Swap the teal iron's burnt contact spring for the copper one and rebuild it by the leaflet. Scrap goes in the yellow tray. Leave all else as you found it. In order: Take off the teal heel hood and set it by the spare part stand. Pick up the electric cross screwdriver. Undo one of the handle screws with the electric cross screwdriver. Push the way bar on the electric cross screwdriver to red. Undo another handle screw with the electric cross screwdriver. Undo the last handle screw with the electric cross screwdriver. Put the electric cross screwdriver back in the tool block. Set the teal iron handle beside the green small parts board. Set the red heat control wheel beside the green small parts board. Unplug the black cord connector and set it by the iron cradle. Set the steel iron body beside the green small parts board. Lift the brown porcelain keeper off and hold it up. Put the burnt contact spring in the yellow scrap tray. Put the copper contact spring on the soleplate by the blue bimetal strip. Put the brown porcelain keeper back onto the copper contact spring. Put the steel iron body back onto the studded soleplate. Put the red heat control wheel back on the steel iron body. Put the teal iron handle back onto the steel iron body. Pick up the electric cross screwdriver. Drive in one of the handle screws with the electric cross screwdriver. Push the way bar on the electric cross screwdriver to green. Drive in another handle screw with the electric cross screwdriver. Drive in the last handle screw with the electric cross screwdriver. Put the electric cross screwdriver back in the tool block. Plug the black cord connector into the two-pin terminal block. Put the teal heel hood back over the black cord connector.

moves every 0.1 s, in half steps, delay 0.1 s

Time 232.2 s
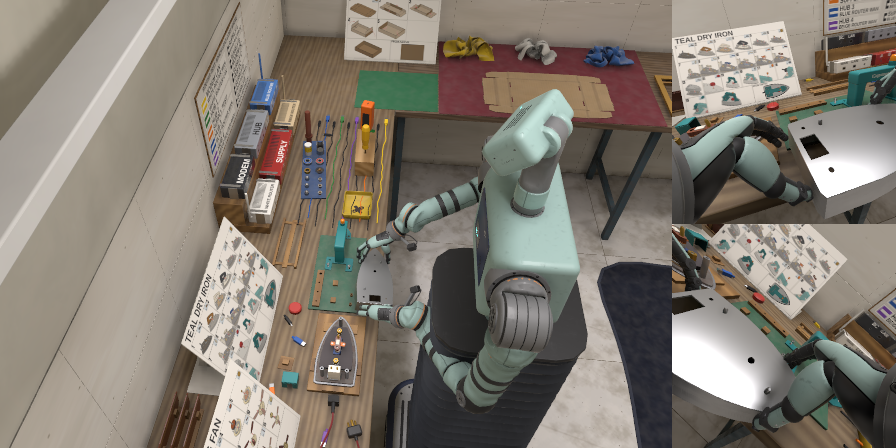C548 R524861539491599486400491503074t512496604i520585606m505582605e618796563 L523864494490580559600509505064t512499604i520423605m505422605e576812402

Rm500495500
Rm500495500
Rm500495500
Rm500495500
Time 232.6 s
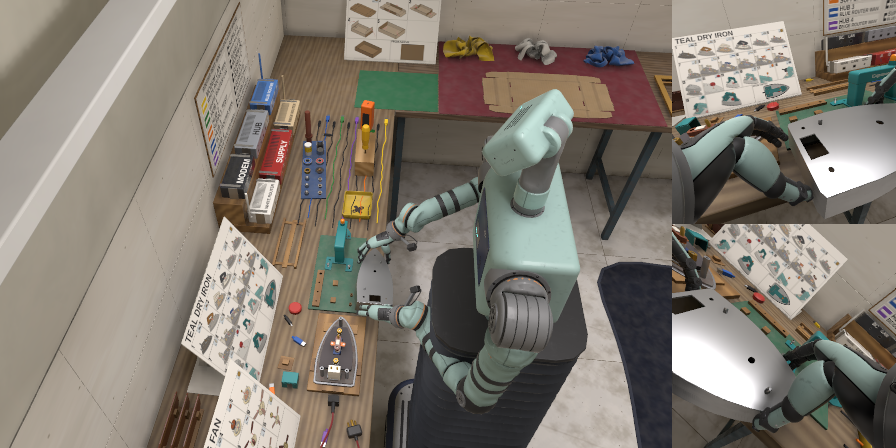C548 R524861539491599486400491503072t512496604i520587605m505576605e618796563 L523864494490580559600509505064t512499604i520423605m505422605e576812402

Rm500495500
Rt501509501i500496501m500498499
Rt501517501i499493502m500495499
Rt501523501i499490503m500492499
Rt500519501m500489499
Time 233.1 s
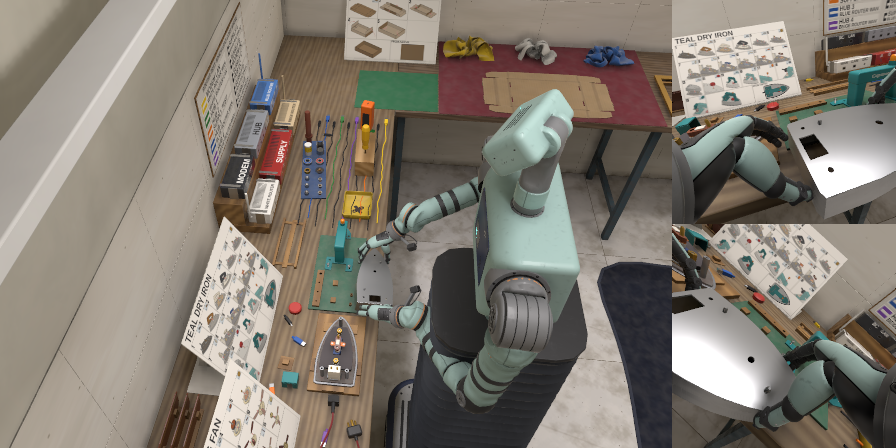C548 R524861539491599486400491503065t513501605i520582606m505574605e618796563 L523864494490580559600509505064t512499604i520423605m505422605e576812402

Rt501518500i500493501m500487498 L500496500
L500496504
L499498507
L500498509t501500500
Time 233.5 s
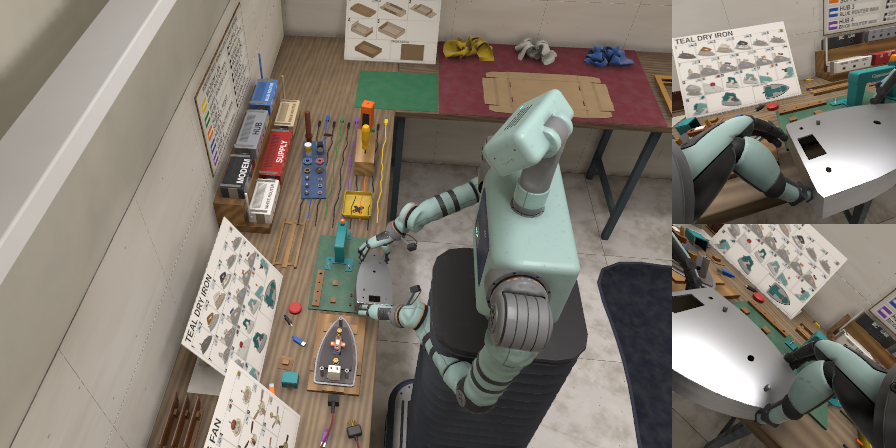C548 R524861539491599487400491503063t512501605i519581607m505574605e618796563 L523864494490580559599509505064t511499604i519422605m505422605e576812403

R500498496 L502498508t502500500
L500498509
R501496493 L500494509t504501500
R501490493 L501488506
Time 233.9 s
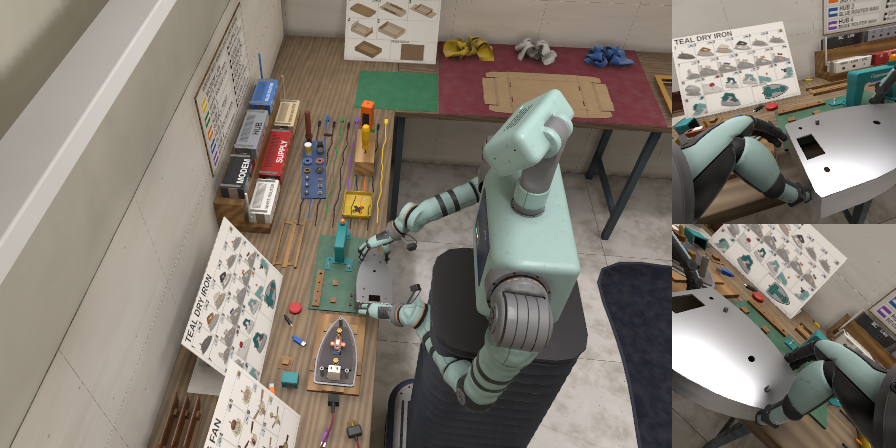C548 R524861539491599487400491504063t512501605i519581607m505574605e618796563 L523864495490580559599509505064t510499604i519422605m505422605e577812404

R499480494 L501478506i503501500
R499468494 L501468506t506500500
R500452491 L500452504t507500501e496500493
R500432491 L502432504i504501501e497500490
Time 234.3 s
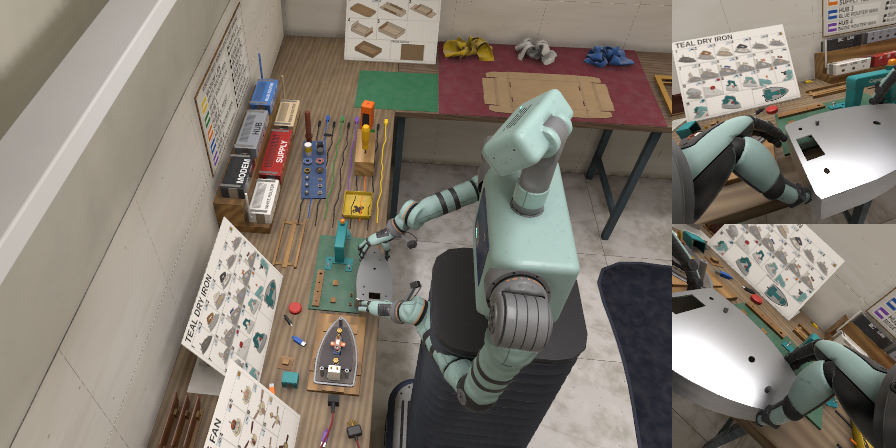C548 R524856540491599487400491504063t511501605i519581607m504574605e620794565 L523859495490581558599509505065t510499604i519422605m505422605e577812402

R498424488 L499422498t507500501e499500489
R493424479 L494422492
R487440462 L485440476502504499500t507500500
R478468439499500498500 L476466454t503496500i501501500m500503500
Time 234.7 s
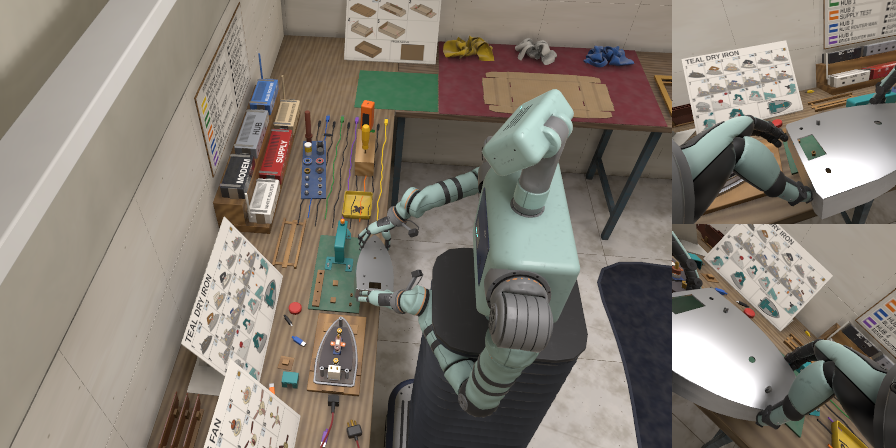C548 R523841537491599487400491504063t510501605i519581607m504574605e619792567 L522843493490581558600509505065t512499605i519423606m505422605e577812398

R469486424 L466484439502504499500t502489500i500505500m500506500e475492443
R467492418499500498500 L463492433501504497500t502481500i500509500m500509499e470488437
R468494420498502496500 L465496433t502487500i501507500m500505500e471484436
R468496422498502496500 L465496433501504497500t502497500i502503500m500500501
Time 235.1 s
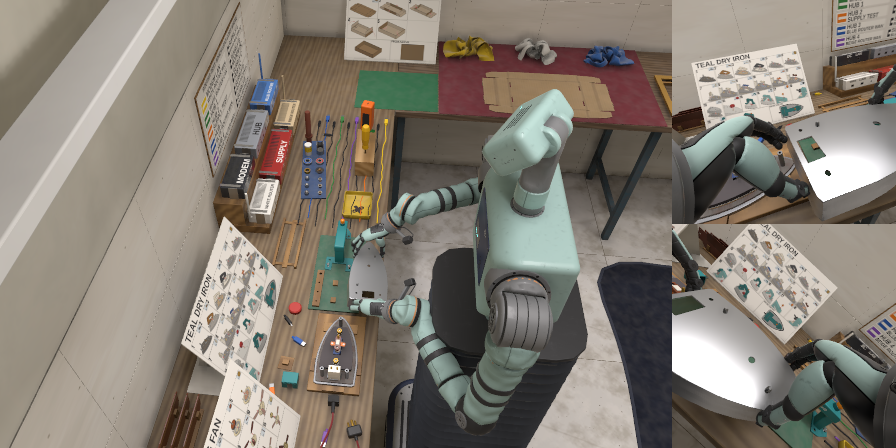C548 R518839525492599487400492505063t510501605i519581607m504574605e612800559 L516841481493581558600507503052t511491605i517425605m505428605e573810388

R468496422498500496500 L466496434503504496500t501505500i503500500m500497500
R468496422498500496500 L468496433501504497500t501507500i503499500m500496500
R468496422499502498500 L468496433501504497500t502508500i503498500
R468496422499502498500 L465496433501504497500t502507500m500497500e468462438
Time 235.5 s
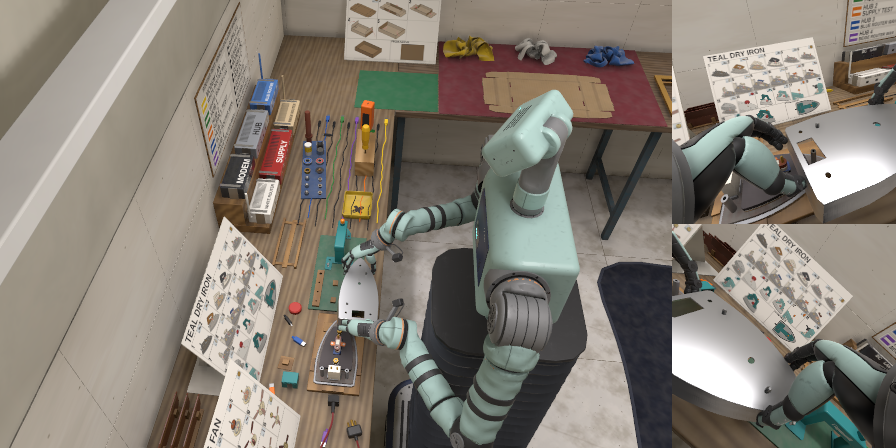C548 R510839507495599487400496507063t510501605i519581607m504574605e600809543 L507841463496581558600505501051t511490605i517425605m505426605e567804370

R468496420498502496500t505519500i501495501m501489499 L465496433501504497500i503499500e468456438
R468496422e442506453 L467496432501504497500t502504500e472454442
R468494422499500498500e433498476 L468496433501504497500t502504500i503499500m500499500e474452446
R469494424498502496500e426494482 L467496436501504497500
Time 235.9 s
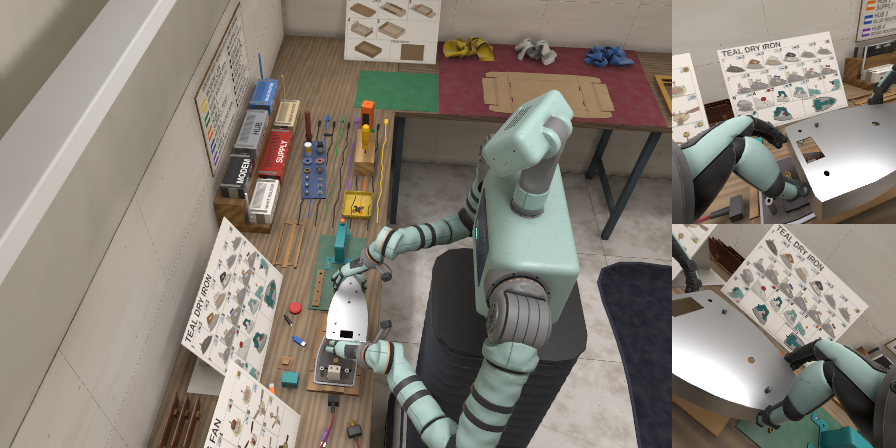C548 R503839491497599487400498509063t511501605i519581607m504574605e588811533 L500841447499581558600502499058t510494604i517424605m505424605e561794357

R474502432e433490488 L471502445m500499500
R480516449e448488495 L479516459501502497500
R490526467e461488507 L488526477
R496530484e475492513 L498530496t503502500
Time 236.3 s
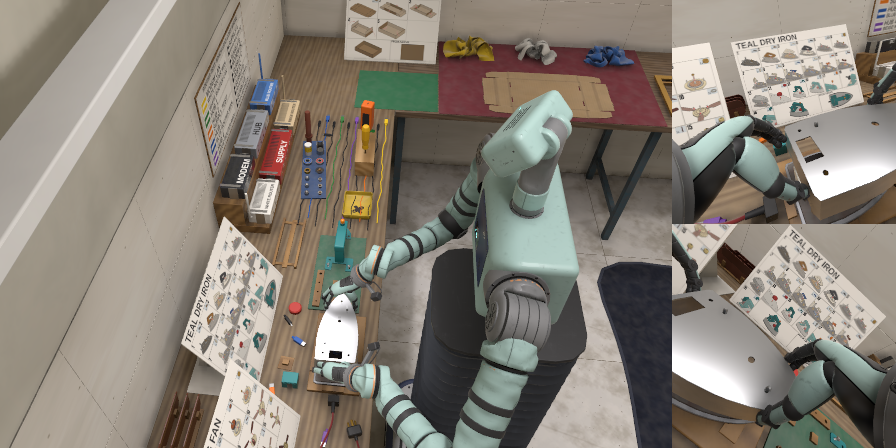C548 R498842478498599487401499510063t511501605i519581607m504574605e576808532 L493844434501581558600500498060t510496604i517423605m505423605e558787351

R502534495e487496509 L504532507
R504534498497500499500e496498505 L505534509
R503526496 L504526507
L504510507
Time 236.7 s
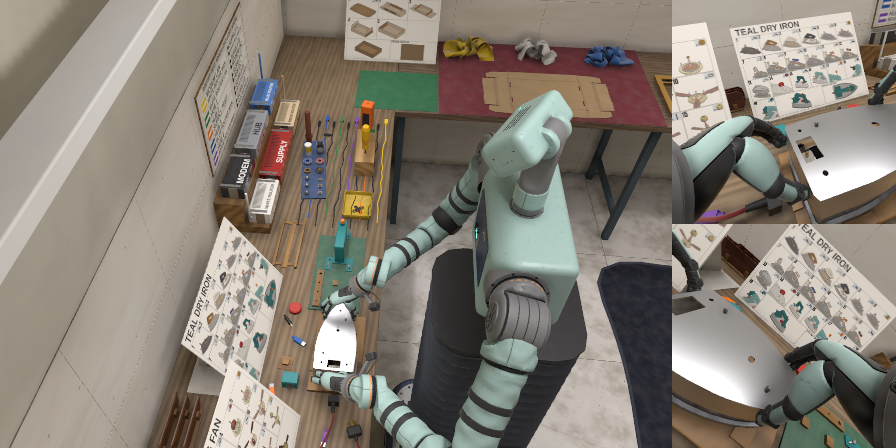C548 R497850478498599487401500511063t511501605i519581607m504574605e575808534 L493852434501581558600500498061t510496604i518423605m505423605e559790354

hold
hold
hold
hold
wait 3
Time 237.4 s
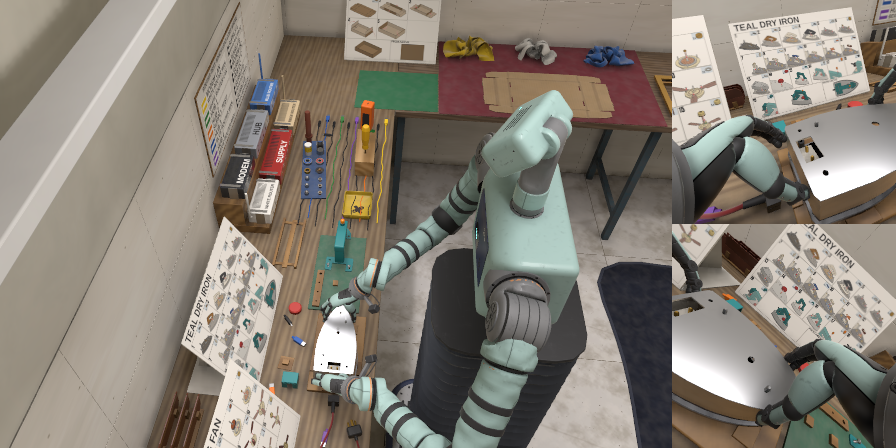C548 R497851478498599487401500511063t511501605i519581607m504574605e575808534 L493853434501581558600500498061t510496604i518423605m505423605e559791354

hold
R503500501496498500500 L506496511497500499500
R502506504493496499500 L507494514495500498500
R501508502495498498500 L505498513496500500500
R502508499 L503504510
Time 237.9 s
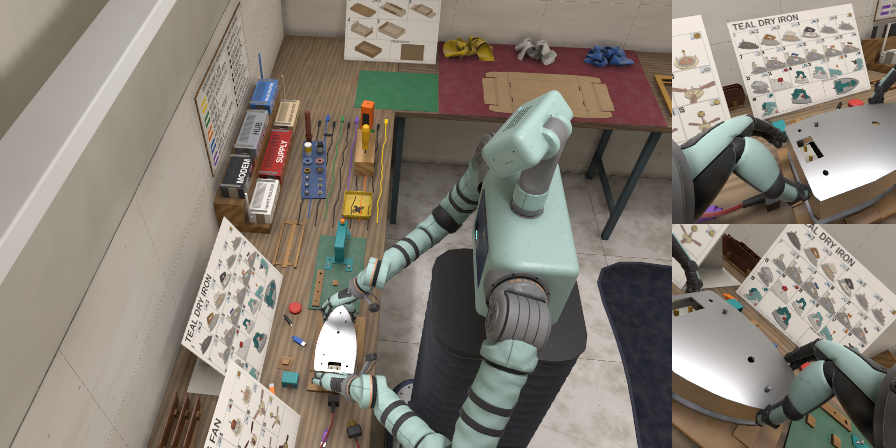C548 R497852478499599484400501509063t511501605i519581607m504574605e575807536 L494853434502583556600499499061t510497604i518423605m505423605e559791355

R503506496 L504506507
R502506495 L505508506
R502506495 L504506507
R502506495 L504506507
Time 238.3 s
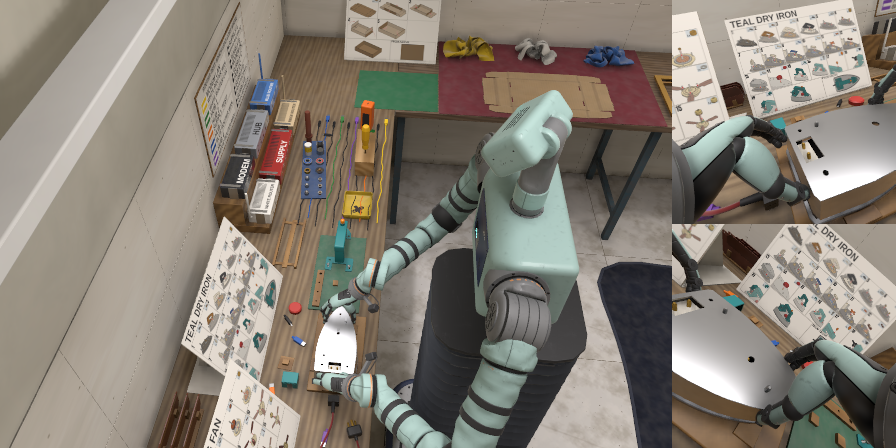C548 R497854479499599484400501510064t511501605i519581607m504574605e575807536 L494855435501583555600499499061t510497604i518423605m505423605e559792356

R502510495 L502506508
R502512495 L502508508
R502512495 L502508508
R500512496 L502508508
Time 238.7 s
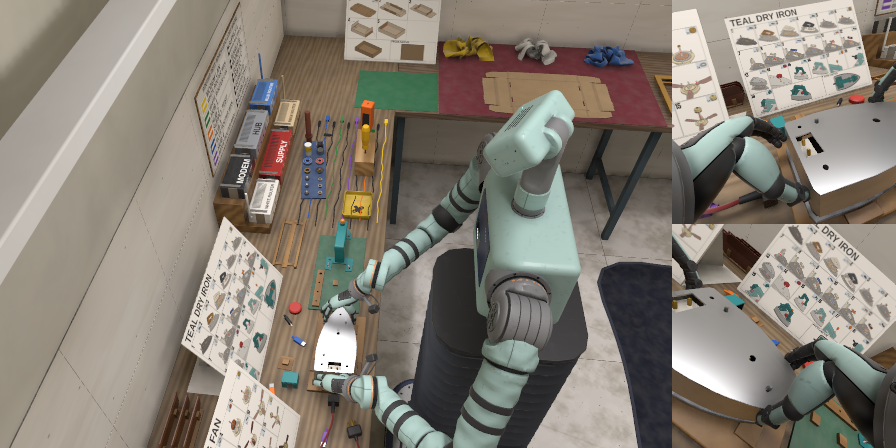C548 R497855479499599484400501510064t511501605i519581607m504574605e575807535 L494857434501583555600500499063t509498604i518422605m505423605e559793356

R503514496
R503514496t505518500i500494501m500489499
L502500508
R501508497 L500500504
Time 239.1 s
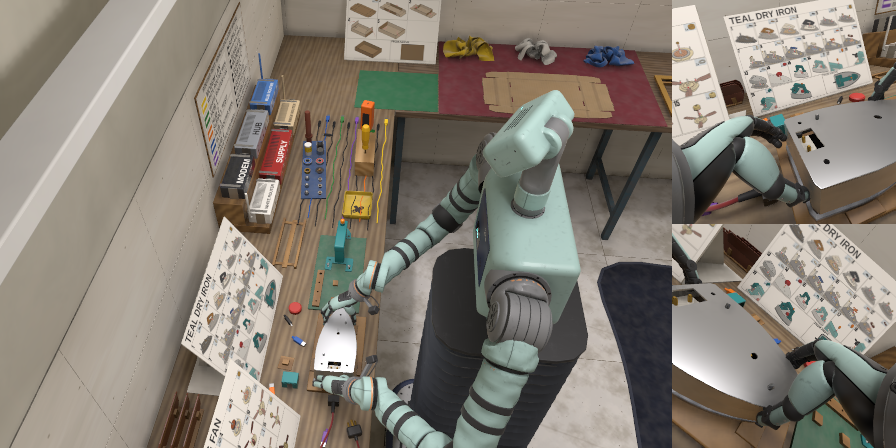C548 R497856479499599484400501509064t511501605i519582606m504573605e575807535 L494857434501583555600500499063t509498604i518421605m505423605e560793357

L501500502
R502504499 L502500499
R502504499 L500500496
L501498493
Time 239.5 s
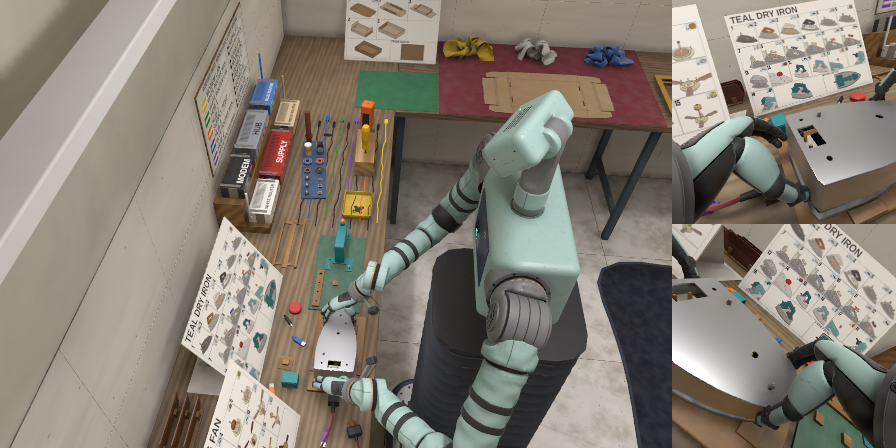C548 R497857479499599483400501509064t512501605i519581606m504573605e575808536 L494858433501583556600499498063t510498604i520422605m505423605e559792356

R502500499
Lt501501500i500499500m500499500
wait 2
Lt501501500
Rt501518500m501491499
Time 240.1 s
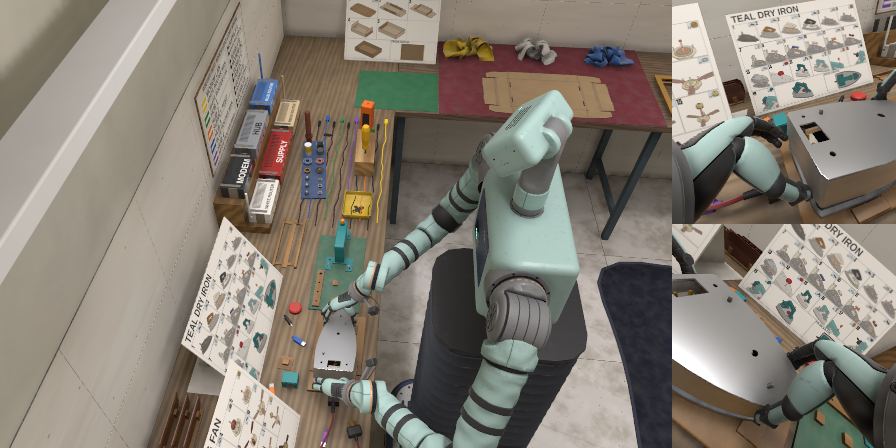C548 R498857479500599483400501509063t514501605i519581606m505572605e575808536 L494858432502583556600499498064t512498604i520422605m505423605e559792355

L504496503t501501500
hold
hold
Lt502501500
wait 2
Rt500518500
Lt503501501
hold
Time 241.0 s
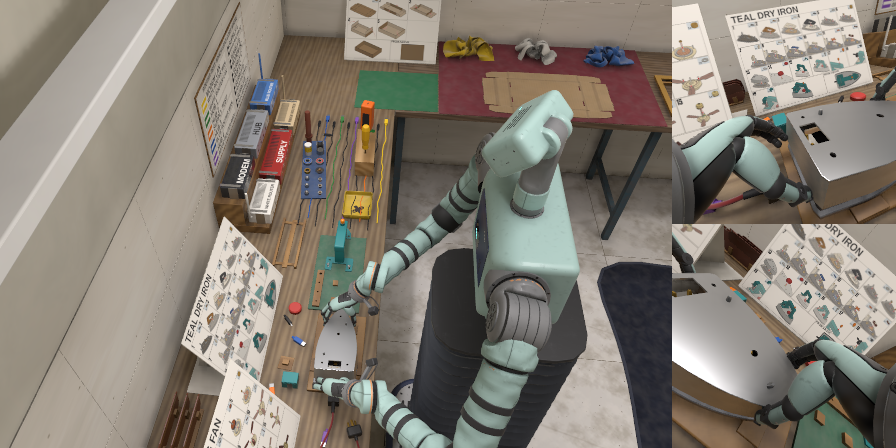C548 R497857479500599483400501509063t513501605i519581606m505573605e575808535 L494858433502583556600499498065t512500604i520422605m505423605e560792355

hold
L501484502496500500500t503500500
L501472502491500500500
L499470503489500501500t502499500
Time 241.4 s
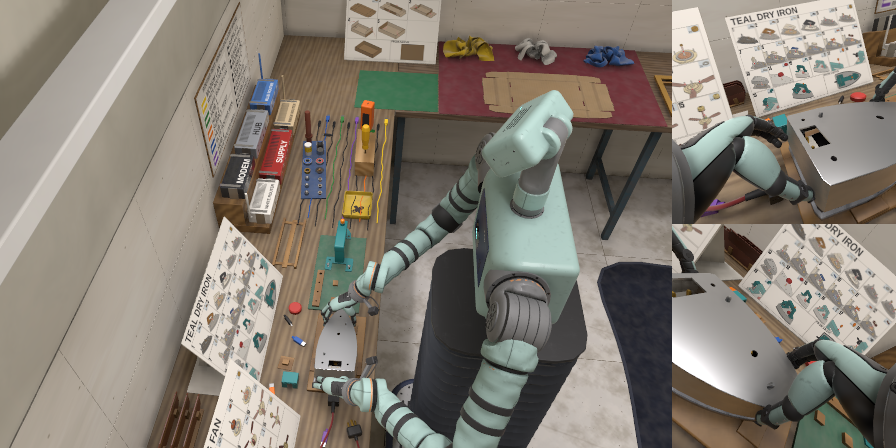C548 R497857479500599483400501509063t512501605i519581607m505573605e575808535 L494855433502585553600499498065t514500605i520422605m505423605e559791354

L498476505487500500500t499499500
L501486506
L502494508
L502498508
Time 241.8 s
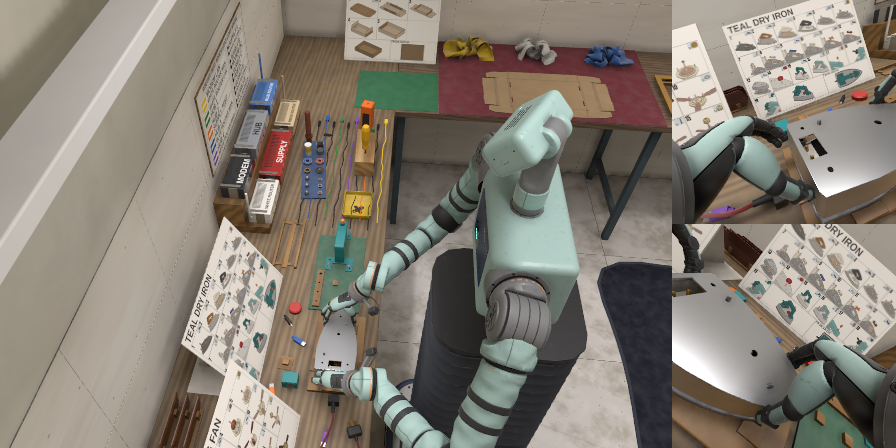C548 R497857479499599483400501509063t512501605i519581607m505573605e575808535 L494852434502588548600499498065t513499605i520422605m505423605e557791355

L502498508t500499499
L503498510
L503498510
L503500510t502500500
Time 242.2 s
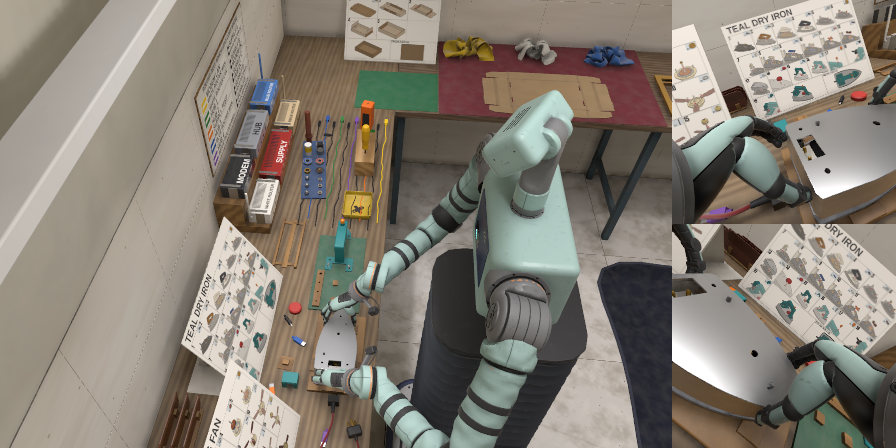C548 R498857479499599484400501509063t512501605i519581607m505573605e575808535 L494852434502588548600499498065t511499604i519422605m505423605e557791355

R501498497 L503500510t503500501i502501501
R501494497503500501500 L503498510504500500500i502502501
R502488495507500501500 L502498508507500501500t504500501i503502501
R503486492509500500500 L502502504510502502500
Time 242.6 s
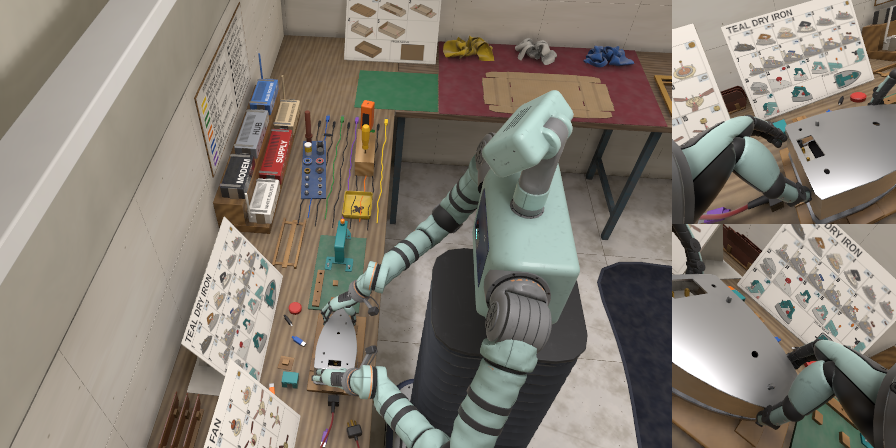C548 R497857479499599486400501510063t511501605i519581606m505573605e575808535 L494852435501587549600499499064t510499604i518422606m505423605e558792356

R502486490509500500500 L503506501512502501500t505500500
R502488490510500502500 L503508501512502501500t506500500i504501500
R502488490510500502500t503518500i502494501m500489499 L503506501512502501500
R503492492
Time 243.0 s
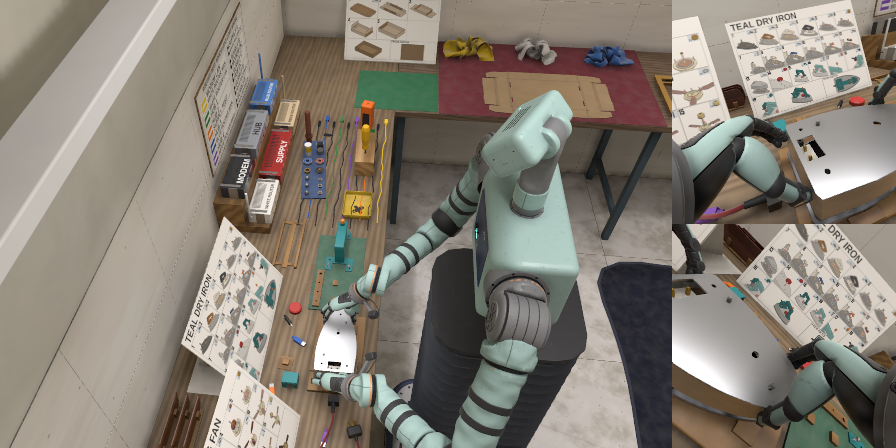C548 R497855478499600494401499511063t510501605i518581606m504573605e575808532 L493854434501583555600500498064t511499604i519422606m505423605e559792355

L504500507t506499500
hold
hold
Li503501500
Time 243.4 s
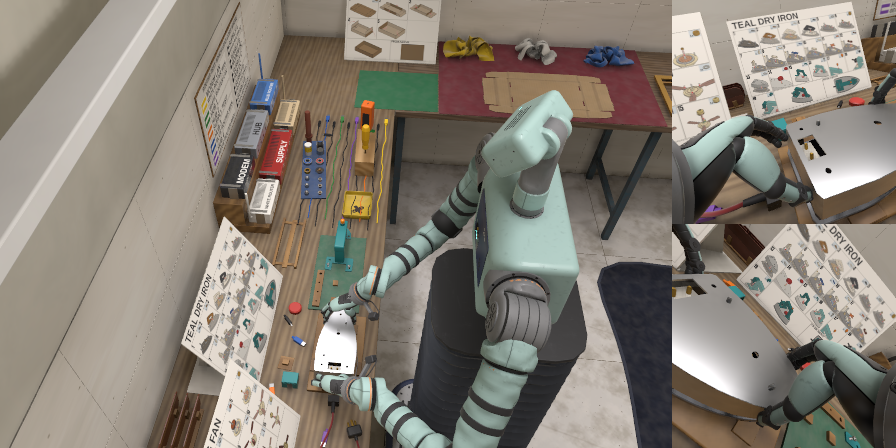C548 R497855478499600495401499511063t510501605i519581606m504573606e575808531 L493855434501582557600500498065t512499604i520422606m505423605e559792355

Lt506499501
hold
Rt505518500
hold
Lt506498500
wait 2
R503496492 L503496505503502501500
R503496487 L501496502
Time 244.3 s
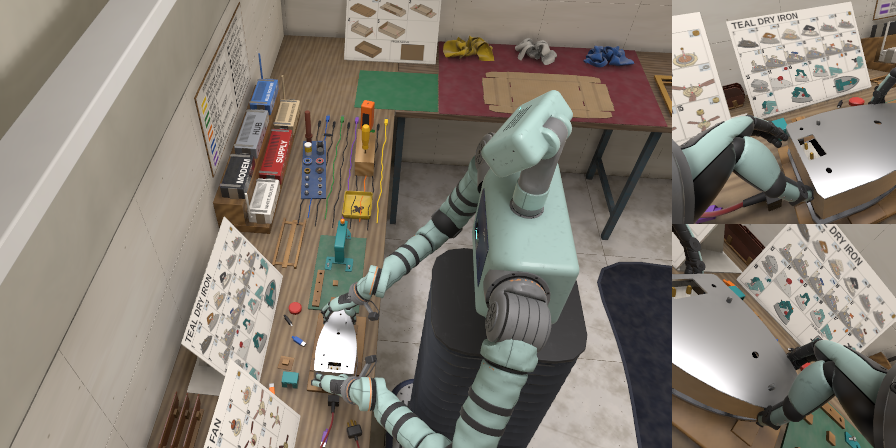C548 R497855478499600495401499511063t510501605i519581606m504573606e575808531 L493855433501582557600500498065t512499604i520422605m505423605e559791355

R503498487 L502500504
R503502492 L504504507
R502502495 L505504509
R502502495 L503504510
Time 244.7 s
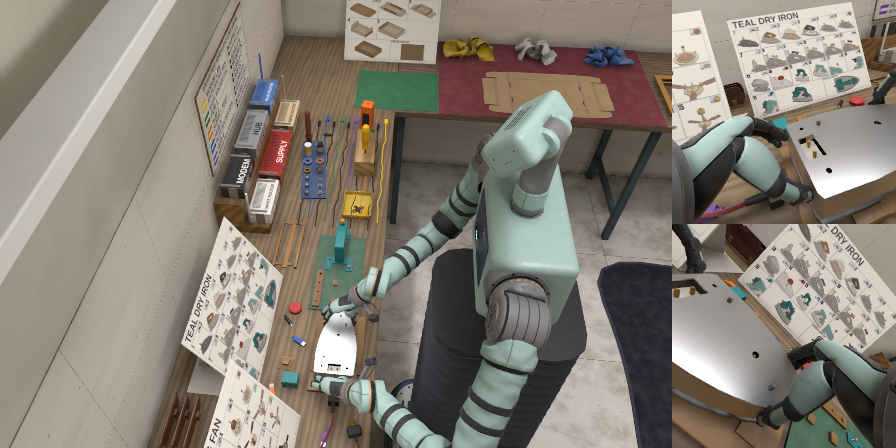C548 R498856477499600495401499511063t510501605i519581606m504573606e574808530 L493856433502582557600500497065t512499604i520422605m505423605e559791355

R503504494e493498499 L503504510
R503506494e493498499 L505504509
R502504495e495498498 L504504507
R501502493 L502504508t507498500
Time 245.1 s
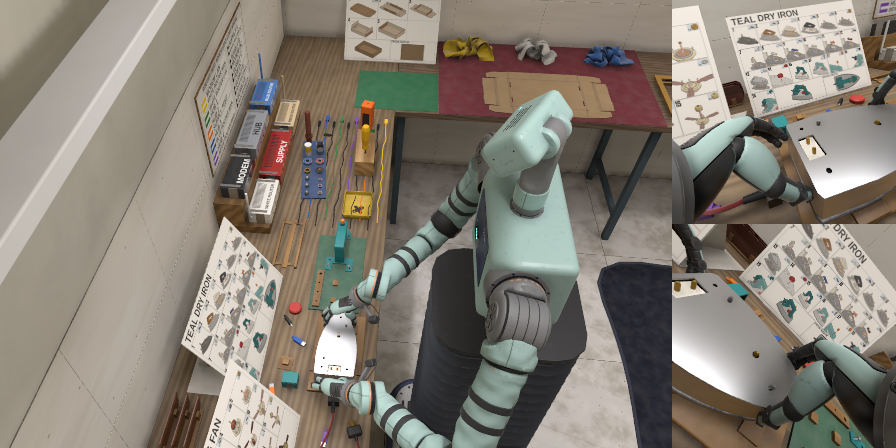C548 R498858478499600495401499511063t510501605i519581606m504573606e574808531 L493857433502582557600500497065t512499604i520422605m505423605e559792355

L503502510
hold
Lt507497501i503502500
R502496495t506518500i500494501
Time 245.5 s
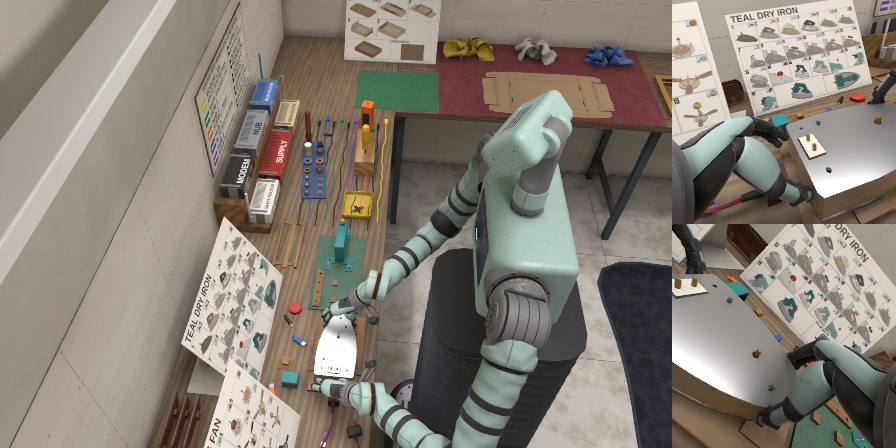C548 R498859477499600495401499511063t510501605i519581606m504573606e574808530 L493858433502582557600500497065t512499604i520422605m505423605e559792356

hold
hold
Li502502500
hold
hold
Lt507497500
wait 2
R503500494 L502498508
R503502494
R502502495 L503498505
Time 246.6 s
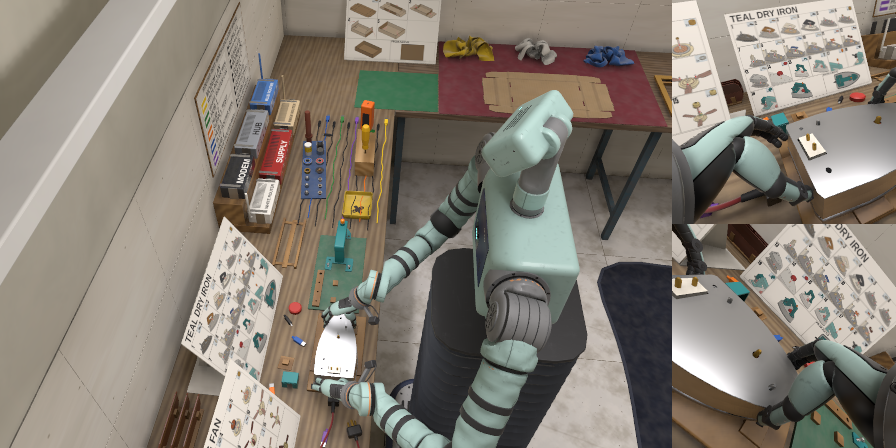C548 R498859477499600495401499511063t510501605i518581606m504573606e574808531 L493859433502582557600500497064t512499604i520422605m505423605e559792356

R503504496 L504498503
L502498499
L501496497i501502501
R502502499 L499496494i500502501
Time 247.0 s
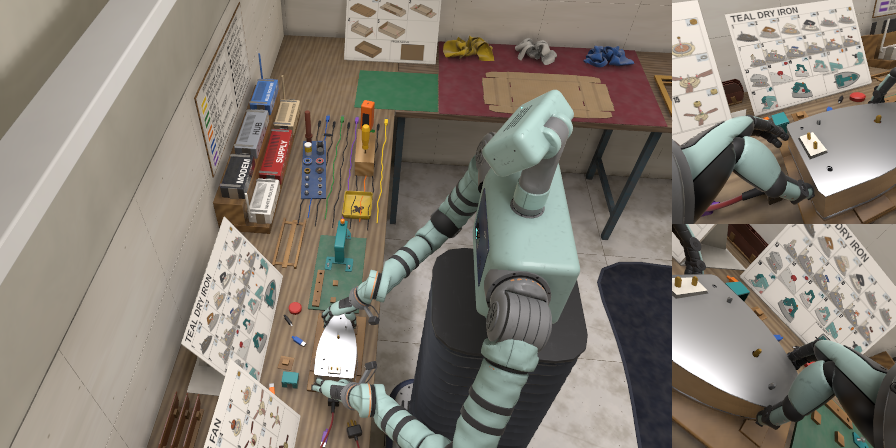C548 R498859477499600495401499510063t511501605i519581606m504573606e574808531 L493859432502582557600500497062t515498605i522424605m505423605e559792355

L498496492t504499500
L499496494t502500500i499499500
R502502499 Lt497501500i498498499
Lt495502500
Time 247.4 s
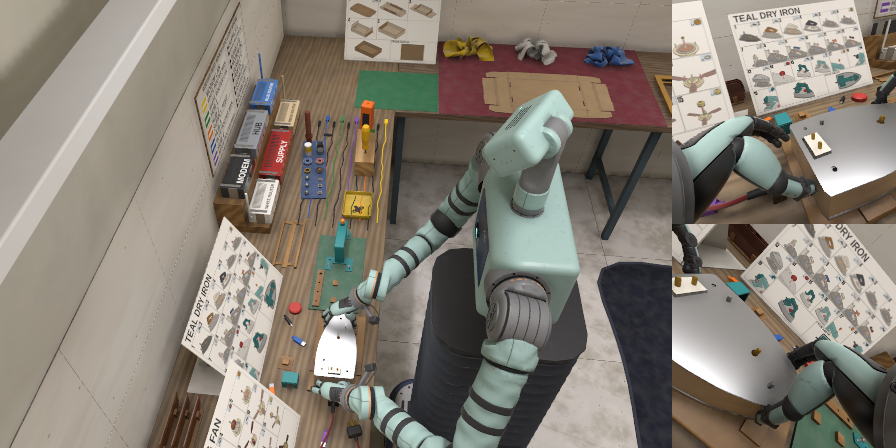C548 R498859478499600495401499510062t512502605i519581606m504573606e574808531 L493859431502582557600500497062t518497605i521424606m505423605e559791355

R502502499500502500500 Lt495502500
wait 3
Rt502518500i500494501
hold
hold
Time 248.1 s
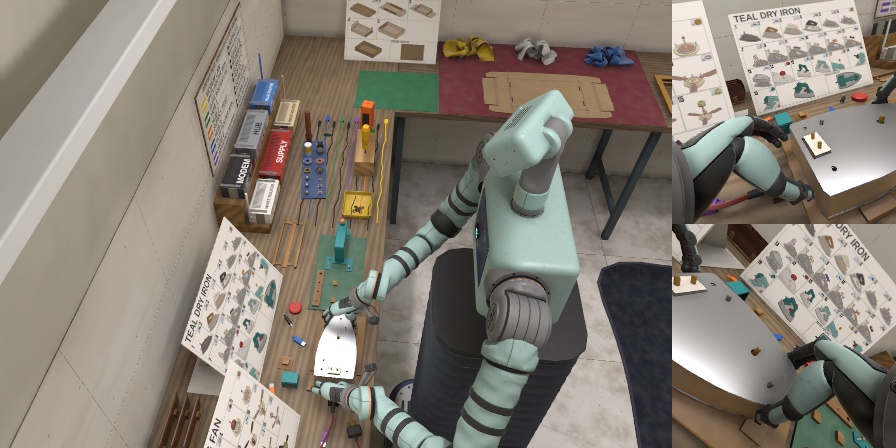C548 R498859478499600495401500511062t513502605i519580606m504572606e574808531 L493859431502582557600500497064t513499605i520423605m505423605e559791355

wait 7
R502500499t501509500i500497500m500495499 L501466497
R502498499t501500500i500499500m500499500 L501436493498502501500e484462465
Rt500499500i500501500m500501500 L502436495493514504500e467448463
R502496499t500499500i500502500m500501500 L503448496486526507500
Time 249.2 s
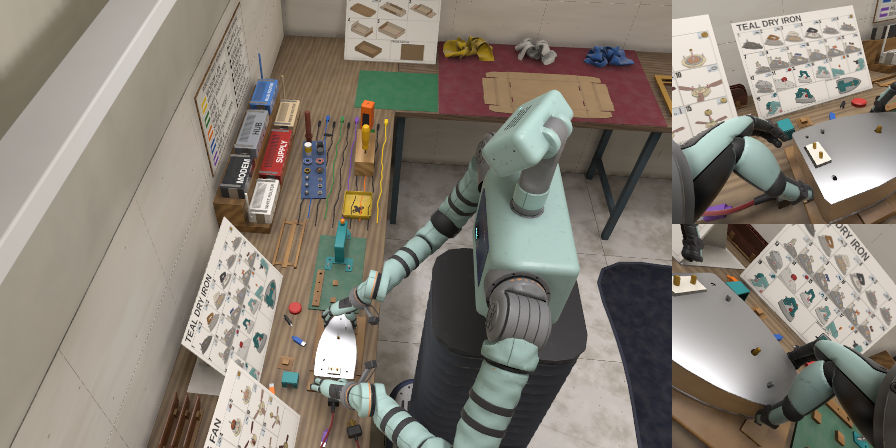C548 R498859477499600495401500511063t512501605i519581606m504573606e574808530 L493852430502582557600501496064t513499605i520423605m505423605e558787351

Rt500498500i500502500m500502500 L502460499482530509500
R503494501t500498500i500502500m500503500 L502468499480530510500
R503486501t501494500i500504499m500511500 L503474501480532510500
R501474502i501505499m501511500 L504478503482532509500
